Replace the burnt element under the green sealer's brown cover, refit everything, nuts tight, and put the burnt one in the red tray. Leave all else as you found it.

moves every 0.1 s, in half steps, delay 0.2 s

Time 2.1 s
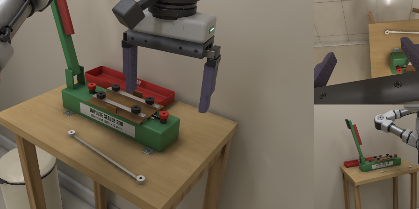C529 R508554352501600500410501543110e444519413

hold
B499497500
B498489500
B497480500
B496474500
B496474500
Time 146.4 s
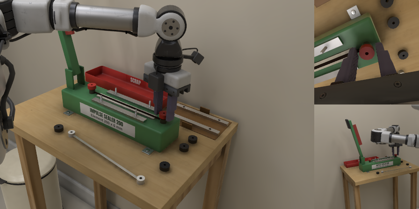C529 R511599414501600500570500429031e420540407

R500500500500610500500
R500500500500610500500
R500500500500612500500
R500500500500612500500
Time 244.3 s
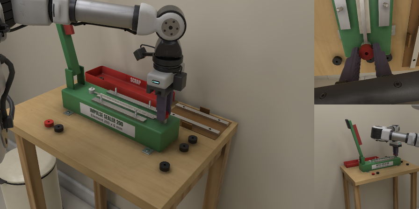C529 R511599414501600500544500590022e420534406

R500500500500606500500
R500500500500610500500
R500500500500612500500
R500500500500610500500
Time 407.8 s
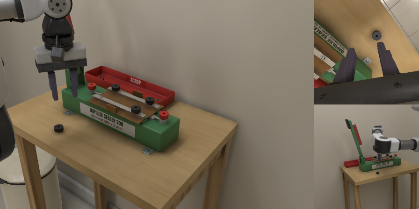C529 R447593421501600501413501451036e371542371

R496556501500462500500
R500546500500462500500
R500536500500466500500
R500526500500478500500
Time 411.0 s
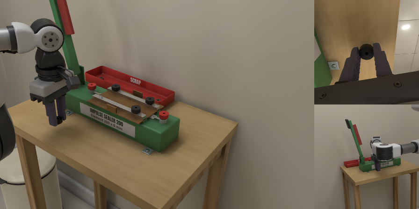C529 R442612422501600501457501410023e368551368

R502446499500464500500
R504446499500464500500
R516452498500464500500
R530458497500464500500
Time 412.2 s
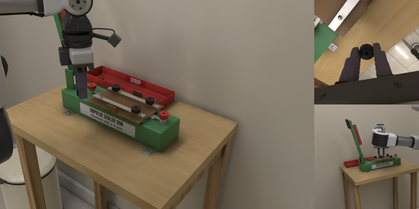C529 R461591423500600500540500409023e379535380

R520500533500464500500
R517502529500464500500
R515506526500464500500
R511508522500464500500
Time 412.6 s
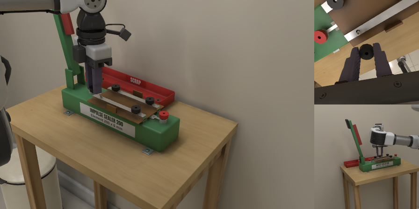C529 R466591429500600500561500421023e385534386

R508510517500466500500
R504512509502470499500
R502512503502482499500
R500508500
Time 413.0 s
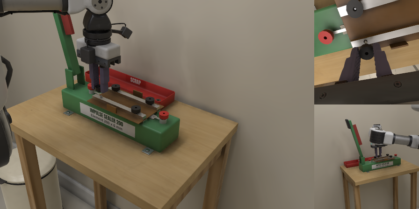C529 R469593434501600500582499443023e389534389

R500504500
hold
hold
R501504502
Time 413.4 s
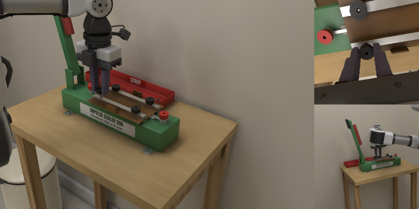C529 R469595434501600500585499447023e389534389

R501508502501500502500
R501510502
R500510500
R500510500
R500508500500508500500
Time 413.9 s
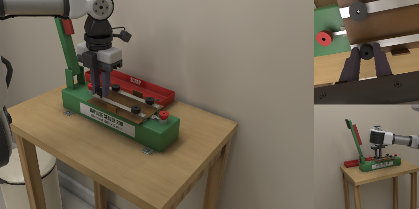C529 R469596434501600501585500447023e389535390

R500506500500546500500
R500502500500578500500
R500502500500558500500
hold
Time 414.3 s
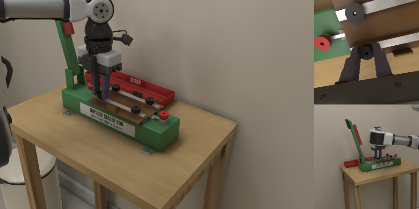C529 R469598434500600501581500441023e389536390

hold
hold
R500502500500540500500
R500500500500582500500
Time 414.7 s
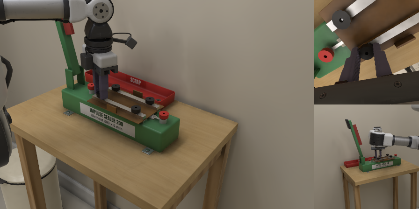C529 R469598434501600501557500418023e389537390

R500500500500596500500
R500500500500596500500
R500500500500598500500
R500500500500598500500
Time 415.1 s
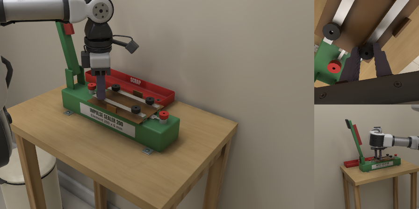C529 R469598434501600501512501401023e389539390

R500500500500596500500
R501500502500596500500
R501500502500596500500
R501500502500598500500
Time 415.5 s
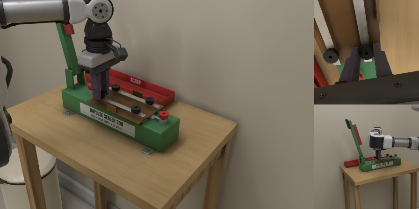C529 R469598434501600501443501418023e389542391

R501500502500598500500
R501500502500596500500e498516501
R501500502502596499500
R501500502502598499500
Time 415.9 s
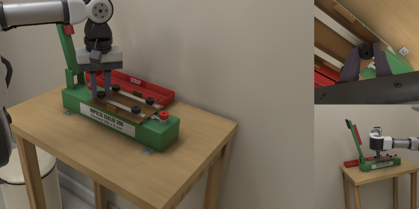C529 R469598434501600501405501469023e389544391

R501500502500598500500
R500500500500590500500
R500500500500556500500
R500500500500520500500
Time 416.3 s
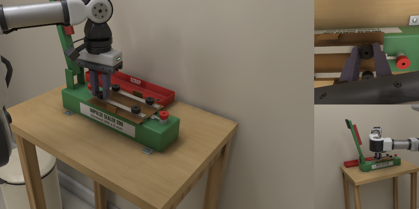C529 R469598434501600501413501548023e389546391

hold
hold
R500500500500500500510
R500500500500500500509
hold
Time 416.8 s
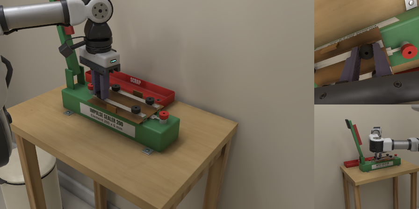C529 R469598434501600500427501569022e389547391

hold
hold
hold
R500500500500474500500
R500500500500430500500
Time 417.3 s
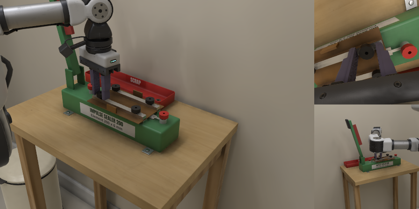C529 R469598434501600500427501569031e389547391

R500500500500400500500
R500500500500392500500e500498500
R500500500500390500500
R500502500500390500500
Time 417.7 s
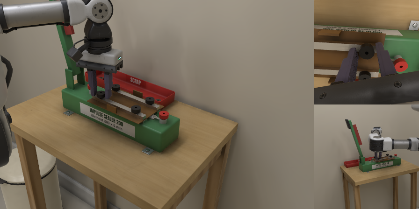C529 R469598434501600501402501521031e388545391

R500502500500390500500
R500500500500390500500
R500498500500388500500
R500500500500388500500
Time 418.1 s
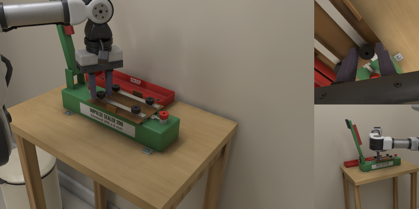C529 R469598434501600501419501442031e389544391

R500500500500390500500
R500500500500390500500
R500500500500390500500
R500500500500390500500
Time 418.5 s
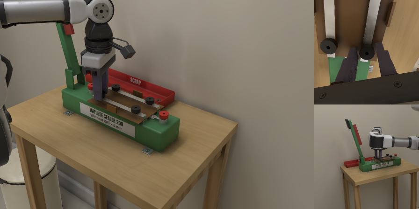C529 R469598434500600501489501401031e389541391

R500500500500390500500
R500500500500390500500
R500500500500388500500
R500498500500388500500
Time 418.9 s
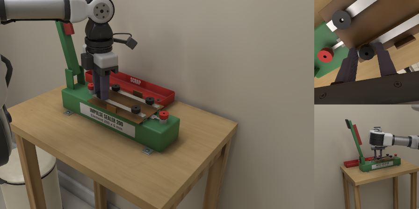C529 R469598434500600500566500425031e389537390

R500500500500390500500e499486496
R498500501501390502500
R500500500500390500500
R502500499500390500500
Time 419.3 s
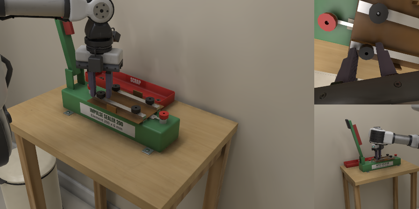C529 R469598434500600500600500499031e390533390

R500500500500390500500
R500500500500390500500
R500498500500390500500e504480495
R499500498500388500500
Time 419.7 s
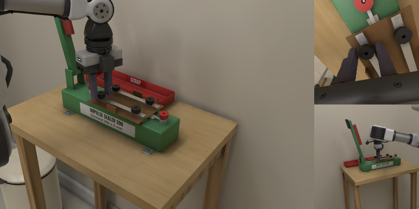C529 R469598434501600500568499573031e391528389

R500500500500414500500
R500500500500460500500
R500500500500490500500
hold
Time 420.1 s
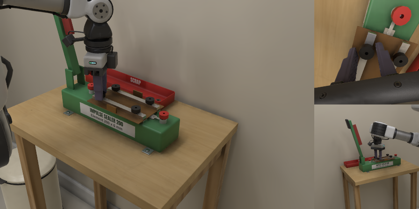C529 R469598434501600500506500600031e392523388

R500500500500500500469
hold
hold
hold
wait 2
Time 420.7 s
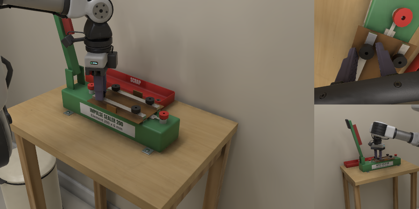C529 R469598434501600500504500600029e392523388

R500500500500526500500
R500500500500570500500
R500500500500600500500
R500500500500608500500
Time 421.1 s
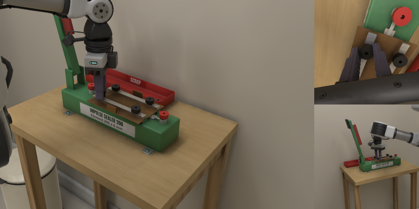C529 R469598434501600500506500600022e392524388

R500500500500610500500
R500500500500610500500
R500500500500610500500e494528505
R500500500500612500500
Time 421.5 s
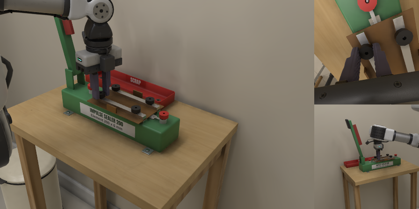C529 R469598434501600500578499562022e391528389

R500500500500612500500
R500500500500610500500
R500500500500610500500
R500500500500610500500
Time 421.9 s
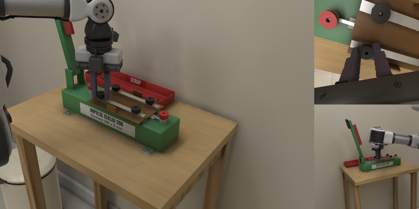C529 R469598434500600500599500483022e390534390

R501500502500610500500
R501500502500612500500
R501500502500612500500
R501500502500610500500e496522501
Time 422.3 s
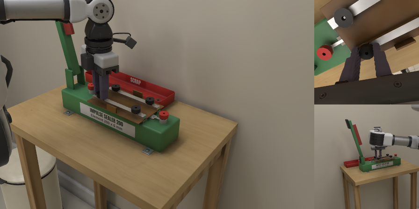C529 R469598434500600501554500416022e389537390

R501500502499610498500
R501500502499610498500
R501500502500610500500
R501500502500610500500
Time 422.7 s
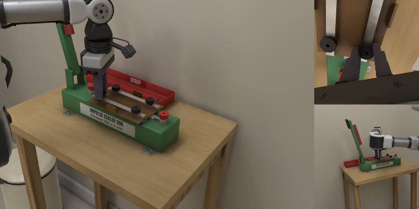C529 R469598434500600501474501404022e389541391

R501500502500612500500
R501500502500612500500
R501500502500610500500
R500500500500610500500
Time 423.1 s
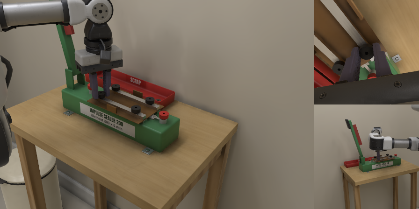C529 R469598434501600501411501455022e388544391

R500500500500610500500
R500500500500610500500
R500500500500586500500e501512502
R500500500500542500500
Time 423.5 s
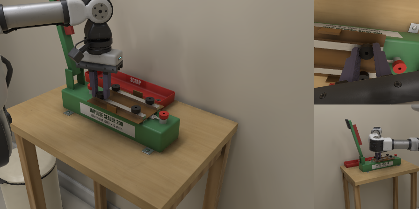C529 R469598434501600501406501535022e388546391

hold
hold
R500500500500500500510
R500500500500500500509
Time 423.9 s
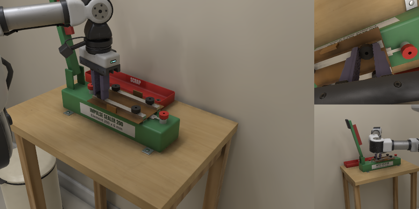C529 R469598434501600500427501569022e389547391

hold
hold
R500500500500492500500
R500500500500454500500
R500500500500412500500
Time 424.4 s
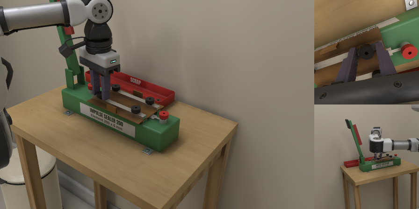C529 R469598434501600500427501569031e389547391

R500500500500394500500
R500500500500390500500
R500500500500390500500
R500500500500390500500e500496500
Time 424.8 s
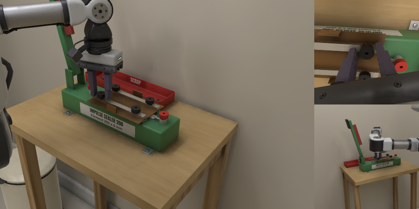C529 R469598434501600501402501521031e389546391

R500500500500388500500
R500500500500388500500
R500500500500390500500
R500500500500390500500
